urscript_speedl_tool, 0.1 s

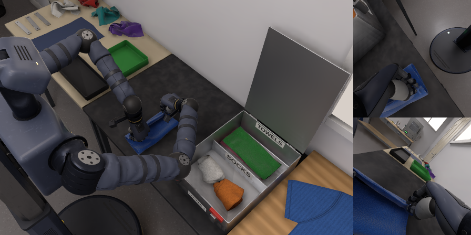R -69 1204 971, -17 96 21, -61 -27 74, 0, tips 15 38 124, 23 51 126, 4 50 125, -13 47 122, -28 49 109. L -210 1205 831, -37 83 40, -57 -55 61, 0, tips 12 -41 124, 23 -50 125, 2 -53 125, -13 -48 122, -28 -49 110. Base. Camera 2062, -1 79 61, 100 1 0

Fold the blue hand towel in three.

speedl(in_tool([-0.006, -0.076, 0.009, -0.10, 0.02, 0.01]), a=5) # right
rq_move(255) # right
set_thumb([0.000, 0.000, 0.000]) # right
set_index([0.000, 0.000, 0.000]) # right
set_middle([0.000, 0.000, 0.000]) # right
set_ring([0.000, 0.000, 0.000]) # right
set_little([0.000, 0.000, 0.000]) # right
speedl(in_tool([0.009, -0.076, -0.012, -0.17, -0.08, 0.03]), a=5) # left
rq_move(255) # left
set_thumb([0.000, 0.000, 0.000]) # left
set_index([0.000, 0.000, 0.000]) # left
set_middle([0.000, 0.000, 0.000]) # left
set_ring([0.000, 0.000, 0.000]) # left
set_little([0.000, 0.000, 0.000]) # left
set_base([0.000, 0.000, 0.00])
